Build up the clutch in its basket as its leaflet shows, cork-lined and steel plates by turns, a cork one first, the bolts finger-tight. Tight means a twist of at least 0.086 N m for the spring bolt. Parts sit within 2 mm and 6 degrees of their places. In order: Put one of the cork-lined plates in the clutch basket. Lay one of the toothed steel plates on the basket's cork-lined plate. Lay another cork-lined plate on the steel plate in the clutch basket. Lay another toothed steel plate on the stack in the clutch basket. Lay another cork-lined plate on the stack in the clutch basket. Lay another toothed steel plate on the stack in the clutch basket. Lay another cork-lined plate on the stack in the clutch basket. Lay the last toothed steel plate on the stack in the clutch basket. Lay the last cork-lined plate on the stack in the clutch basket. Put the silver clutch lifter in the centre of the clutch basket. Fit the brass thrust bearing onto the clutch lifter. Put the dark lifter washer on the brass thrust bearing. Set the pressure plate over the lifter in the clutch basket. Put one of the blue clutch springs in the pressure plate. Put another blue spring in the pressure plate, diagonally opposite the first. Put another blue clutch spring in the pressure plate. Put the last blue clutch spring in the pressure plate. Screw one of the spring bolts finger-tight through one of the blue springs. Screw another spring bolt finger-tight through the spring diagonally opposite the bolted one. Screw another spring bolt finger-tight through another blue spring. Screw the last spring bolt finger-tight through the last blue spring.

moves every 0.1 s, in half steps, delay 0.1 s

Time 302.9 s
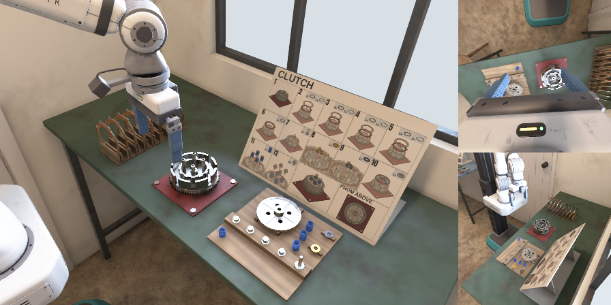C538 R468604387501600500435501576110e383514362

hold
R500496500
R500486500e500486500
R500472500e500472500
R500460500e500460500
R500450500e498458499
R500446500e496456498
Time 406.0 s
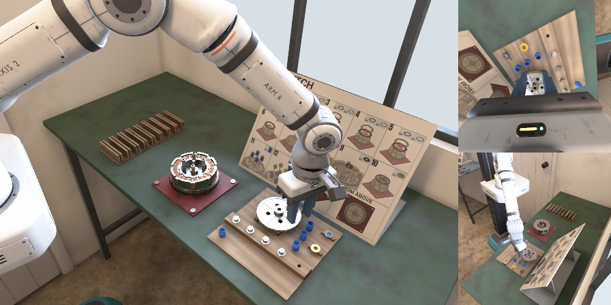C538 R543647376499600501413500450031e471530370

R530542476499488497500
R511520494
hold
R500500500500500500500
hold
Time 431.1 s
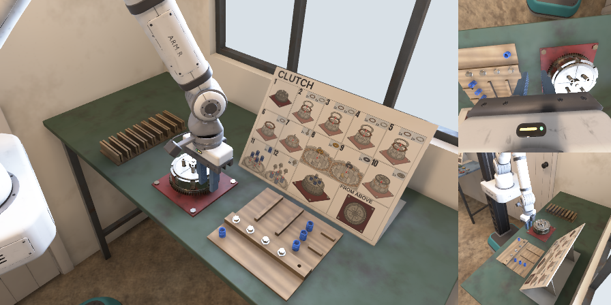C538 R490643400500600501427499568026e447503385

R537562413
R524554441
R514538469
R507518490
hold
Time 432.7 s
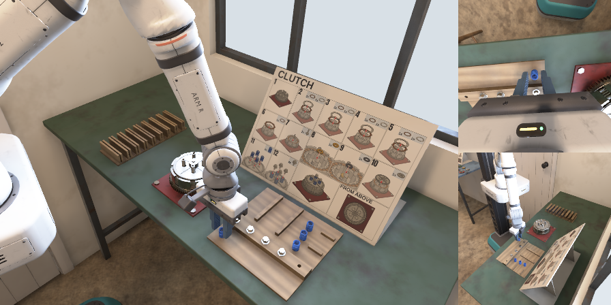C538 R498661381501600500427500568026e461517375

R500500500500500500474
hold
hold
hold
hold
hold
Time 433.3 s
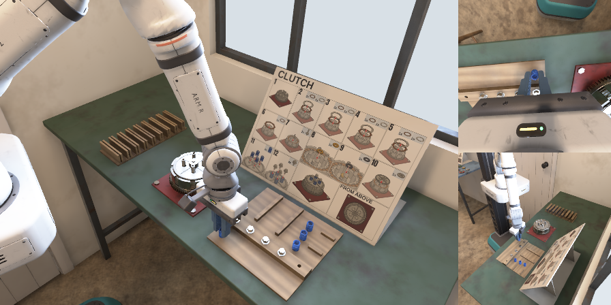C538 R498661381501600500427500568015e462517375

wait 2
R500482500
R498462504
R491440516
R481430533
R471426559
R460426581
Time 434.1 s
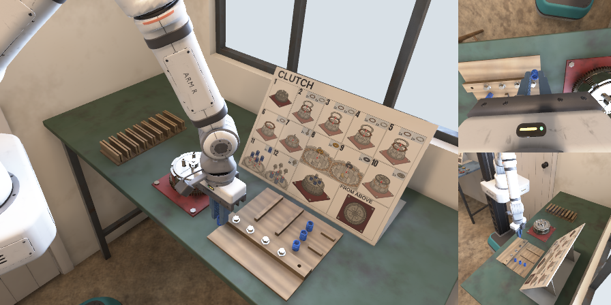C538 R497651384501600500427500568015e455509376

R453434595499500502500
R448446602
R448472606
R450498602
R460516579
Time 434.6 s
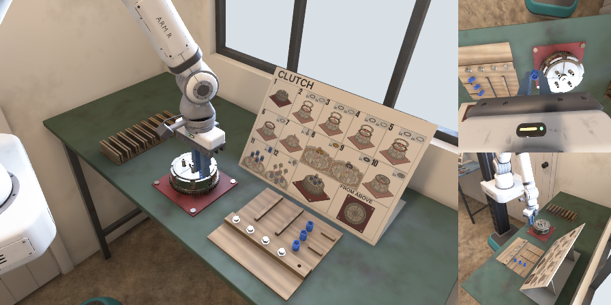C538 R486637405501600500427501568015e439498388

R475520550
R488512523
hold
hold
hold
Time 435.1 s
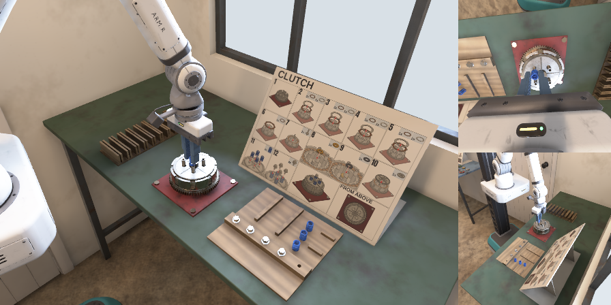C538 R479639419500600500427500568015e438500396

R501504498
R501508498
R503510499
R502508501501500498500
R500506500
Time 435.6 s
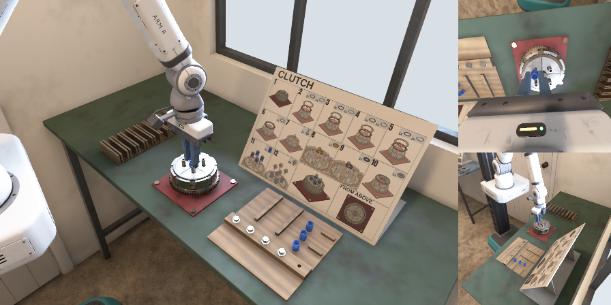C538 R479640419500600500427500568015e439501396

hold
hold
R500498500
hold
hold
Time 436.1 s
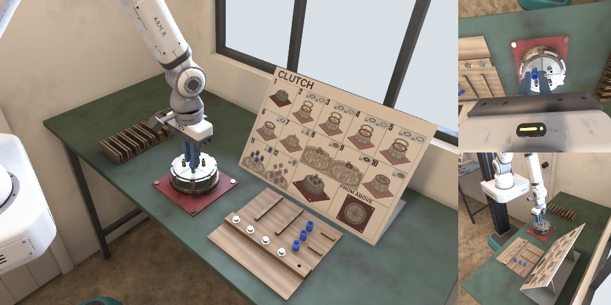C538 R479641419501600501427500568015e439501396

R500504500
R499510502
R499516502
R500518500
R500516500
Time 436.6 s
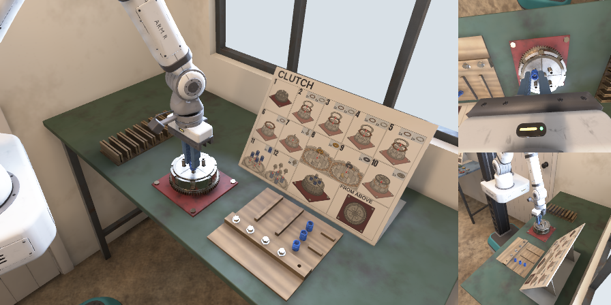C538 R479643420501600501427500568015e440502397

R500512500500500500510
R500506500500500500507
hold
hold
hold
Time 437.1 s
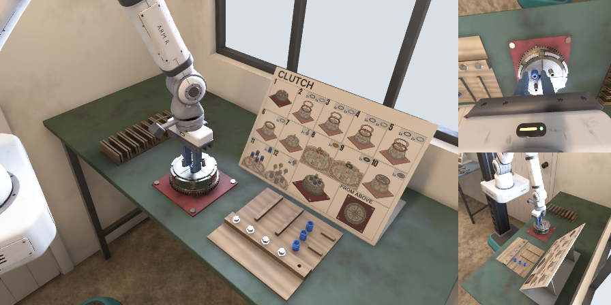C538 R479646419501600501427500568022e442504398

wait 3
R503486499500500500504
R511472494
R536470483
R564480469
R593494458
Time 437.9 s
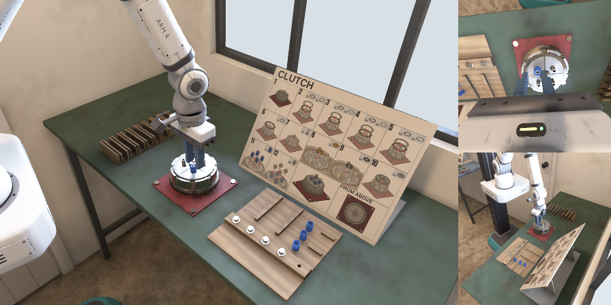C538 R481642419501600501427500568026e441502395

R609504448
R617506445
R618506443
R617506445500500500500
R617508445
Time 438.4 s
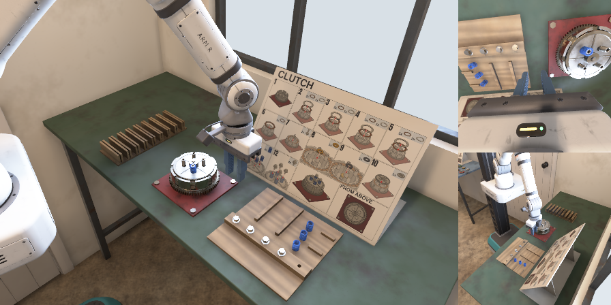C538 R509641405500600501427500568026e453510387

R619514444
R621522445
R617542445
R608560450
R575560464
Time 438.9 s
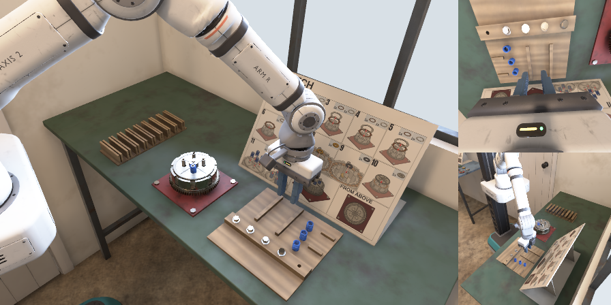C538 R536645392500600501427499568026e468528379

R544544480
R516520494
R504506500
hold
hold
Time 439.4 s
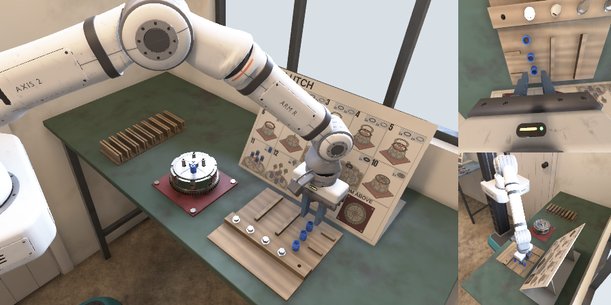C538 R550656386500600500427500568026e475542376

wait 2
R500504500
R501510498
R501520498
R501524498498500499500
R501522498
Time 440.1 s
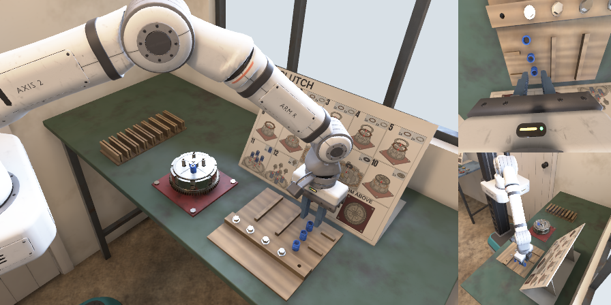C538 R550658386500600500427500568026e476544376

R500516500
R500508500
hold
hold
R498500499500500500474
hold
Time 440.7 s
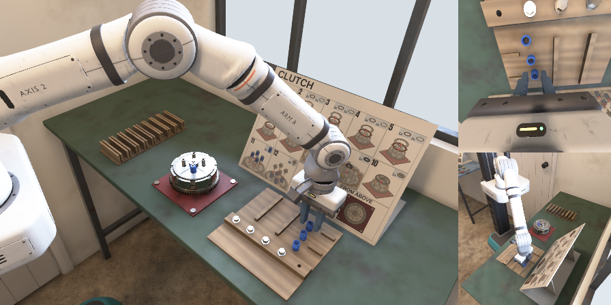C538 R550661386501600500427501568026e477546376

hold
hold
hold
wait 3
R500482500
R497462501
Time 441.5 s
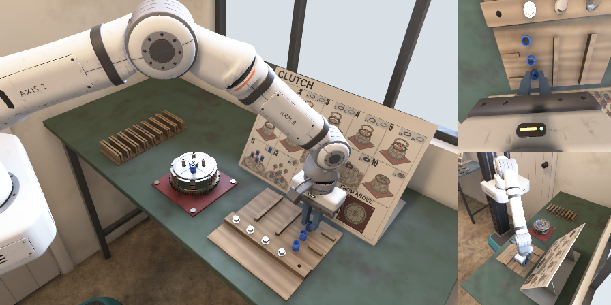C538 R550661385501600500427501568015e477546376

R484446511
R463446523
R435452543
R411458557499500502500
R398462566
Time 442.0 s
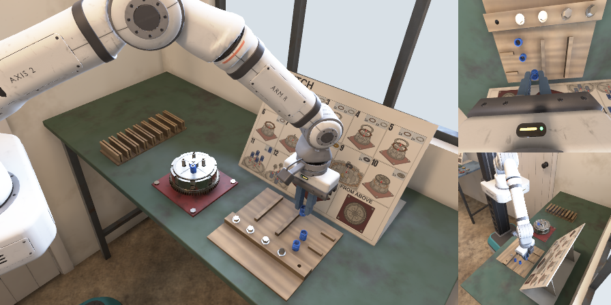C538 R544650390501600500427501568015e471533378

R395462567
R393464568
R393462568
R393464568
R395466569
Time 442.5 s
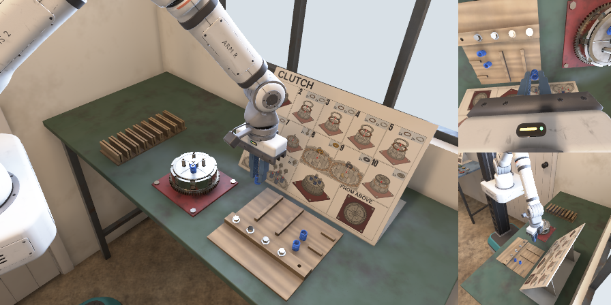C538 R517641407501600499427501568015e456514388

R392476570
R392486570
R393502568
R402512563
R428518549
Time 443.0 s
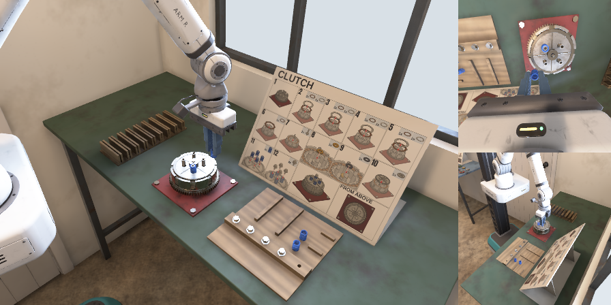C538 R493636423501600499427501568015e441503397

R454518530
R479512513
R494504504502500501500
R500500500
hold
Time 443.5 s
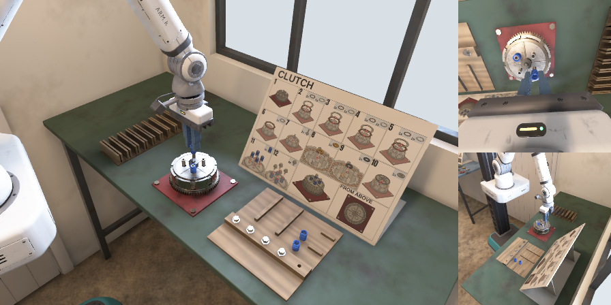C538 R479639432500600500427500568015e437503403

hold
R500504500
R500508500
R502508501501500498500
R502506501
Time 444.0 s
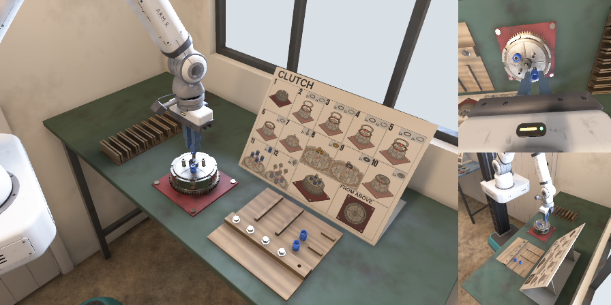C538 R479640432500600500427500568015e437503403

R500504500
hold
hold
hold
R498504499
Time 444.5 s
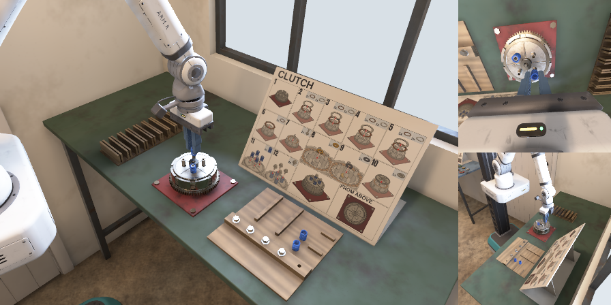C538 R479641432501600501427500568015e438504403

R500510500
R500516500
R500520500
R498518499
R500512500500500500510
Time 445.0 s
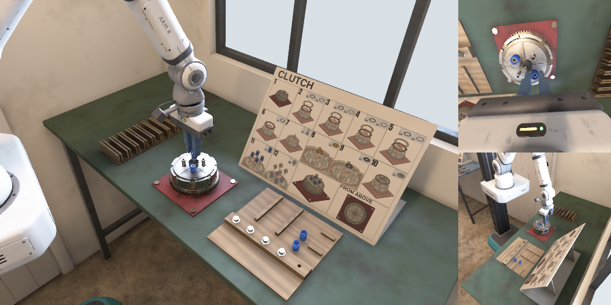C538 R479645432501600501427500568015e439506404

R500504500500500500507
hold
hold
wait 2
R501486498500500500504
R507472494
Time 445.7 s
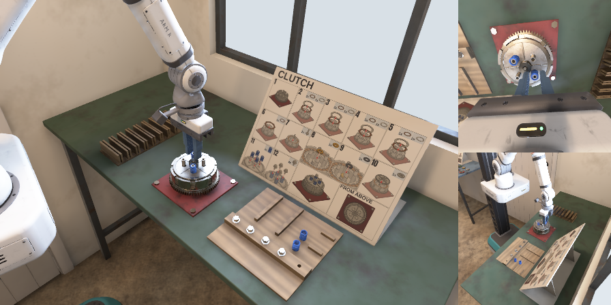C538 R479646432501600501427500568022e440507405

R527468479
R548478460
R572492442
R588500430
R595504424
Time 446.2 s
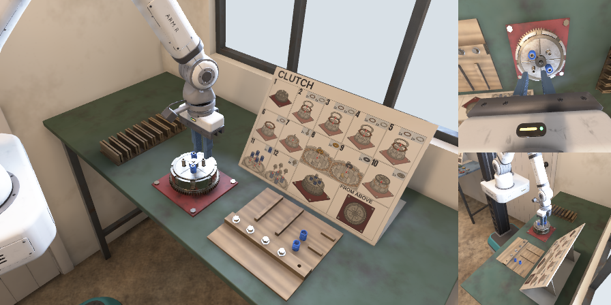C538 R488641425501600501427500568026e442505399

R596506422
R596506422
R596506422500500500500
R596506422
R598506423
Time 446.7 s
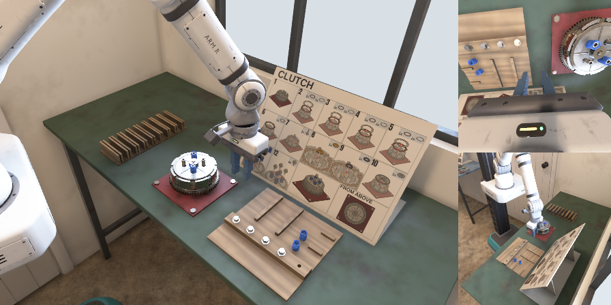C538 R512642406500600501427500568026e455512387

R599512421
R600524420
R595546424
R585560433
R558558454
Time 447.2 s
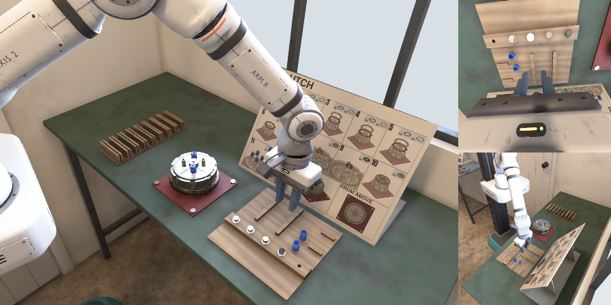C538 R537647385500600501427499568026e468527376

R532540473
R510520491
R503506499
hold
hold
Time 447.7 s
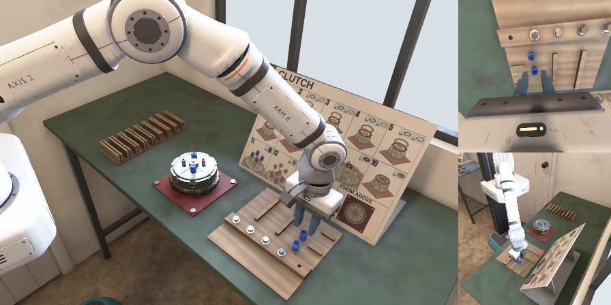C538 R545656379500600500427500568026e474538372

R500504500
R500510500
R500518500
R500522500497500501500
R500520500
R502514501
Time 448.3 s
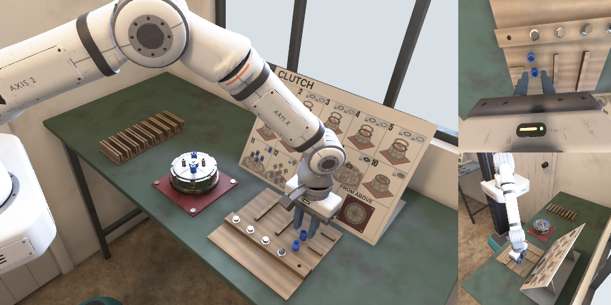C538 R545659379500600500427500568026e475540372

hold
R500502500
hold
R498500499501500498474
hold
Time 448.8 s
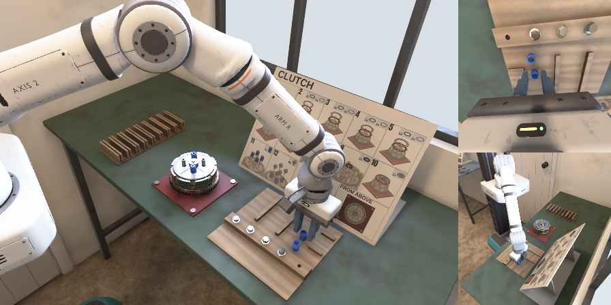C538 R546661379500600499427501568026e475542373

R500500500500500500500
hold
R500500500
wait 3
R500484500
R497468501
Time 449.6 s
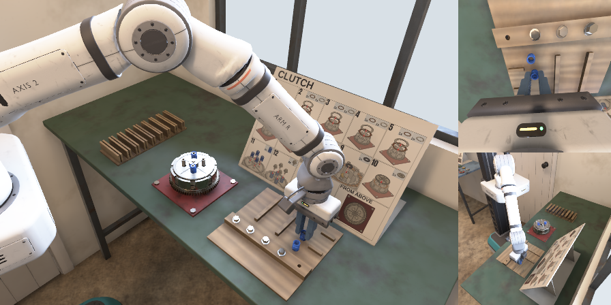C538 R546661379500600499427501568015e475541373

R487450510
R473444521
R452448540
R430456554
R414460565
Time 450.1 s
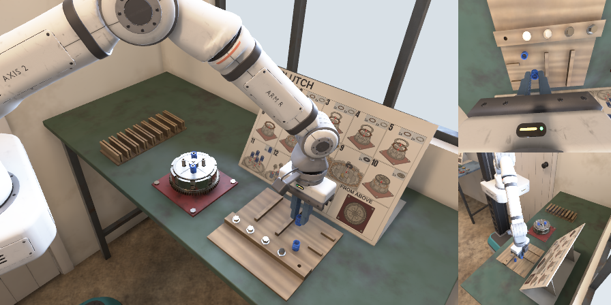C538 R541650383501600499427501568015e470531375

R410460569
R409460571
R409460571
R408462573
R408466573
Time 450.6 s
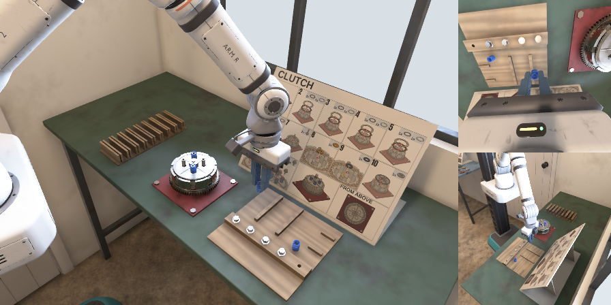C538 R518640400501600499427501568015e457513384

R406478572
R406490572
R409504571
R416514565
R438518547
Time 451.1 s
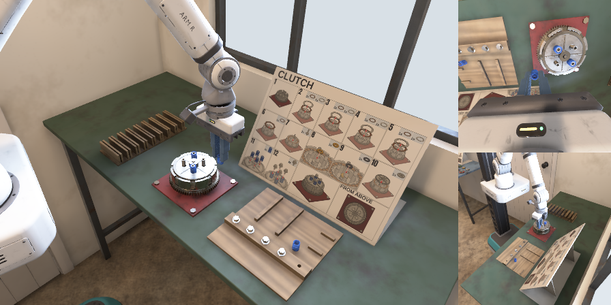C538 R495636419501600499427501568015e443504394

R463516529
R484510512
R494504504502500501500
hold
hold
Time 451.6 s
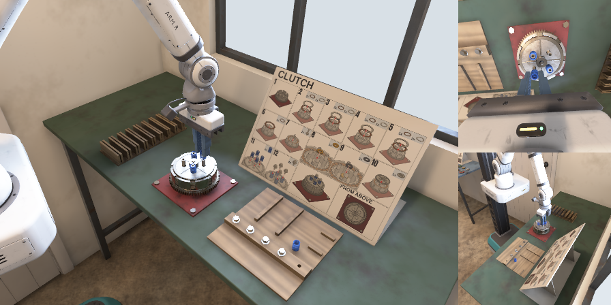C538 R485639426500600500427500568015e440504399

R502504501
R502508501
R500510500
R501508498501500498500
hold
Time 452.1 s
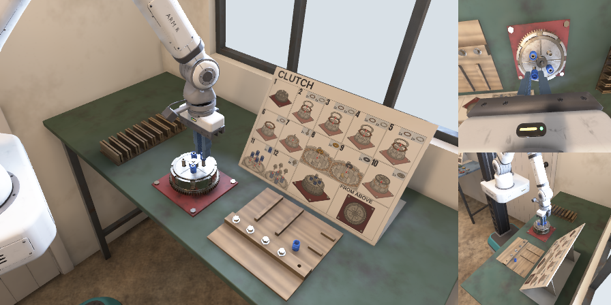C538 R486640426500600500427500568015e441504399

hold
hold
R500504500
R500510500
R499518502
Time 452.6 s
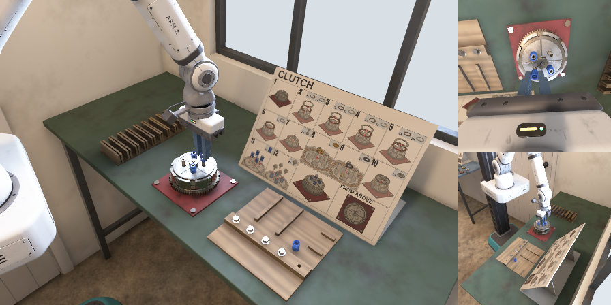C538 R486641426501600501427500568015e441505399

R498520499
R498516499
R500510500500500500510
R500506500500500500507
hold
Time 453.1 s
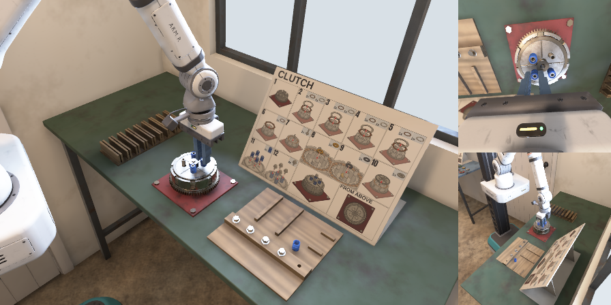C538 R486645426501600501427500568015e443507401

hold
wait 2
R503484499500500500504
R508470493
R527470473
R549480450
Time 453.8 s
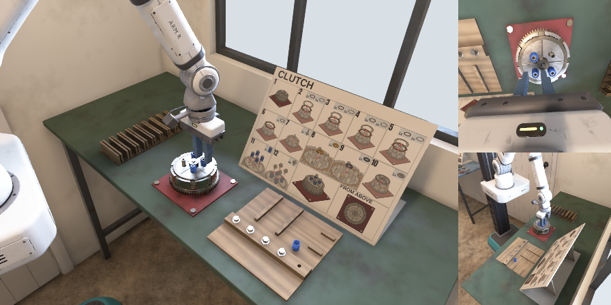C538 R486643426501600500427500568026e442506400

R571494429
R585502418
R590506411
R592506407
R592506407
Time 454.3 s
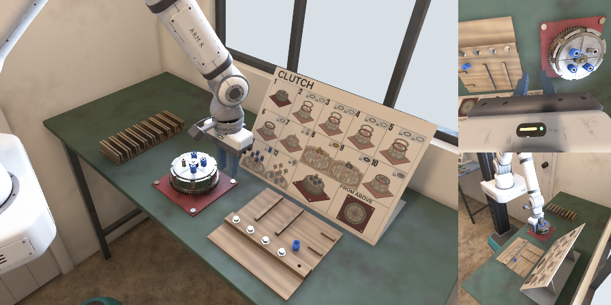C538 R501641410501600501427500568026e450508389

R591508409
R594514408500500500500
R594522406
R591544409
R582560419
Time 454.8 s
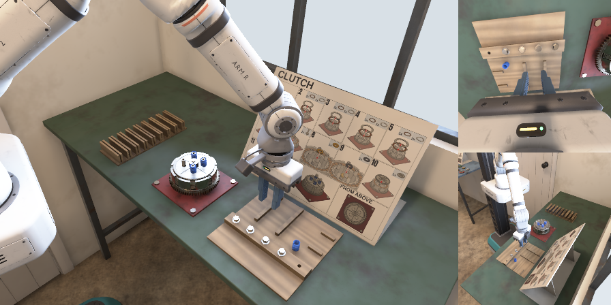C538 R527644384500600501427499568026e463519375

R556560444
R532544468
R511522490
hold
hold
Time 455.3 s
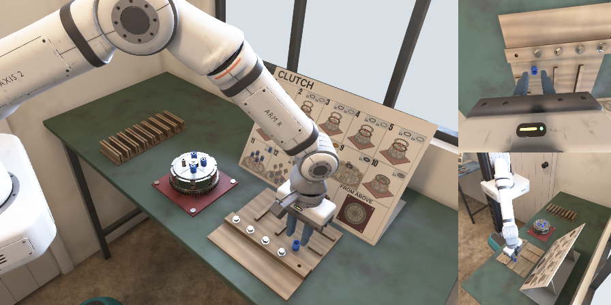C538 R540656371500600501427500568026e472534368

hold
hold
R500504500
R500510500
R500518500498500499500
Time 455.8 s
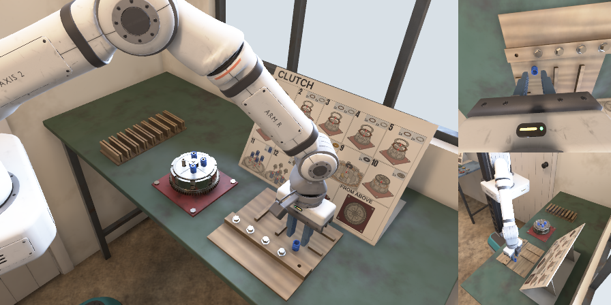C538 R540656372500600500427500568026e472534368

R500522500
R500520500
R500514500
R500508500
hold
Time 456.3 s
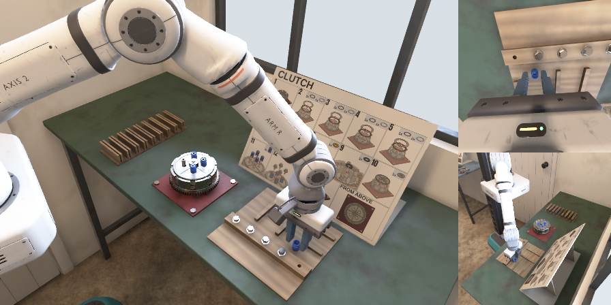C538 R540661372501600500427501568026e474537368

hold
R498498499500500500474
hold
hold
hold
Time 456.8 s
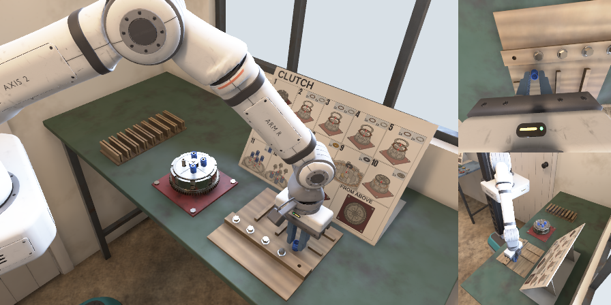C538 R540661372501600500427501568018e474537368

hold
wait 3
R500486500
R499470502
R490452509
R474446519
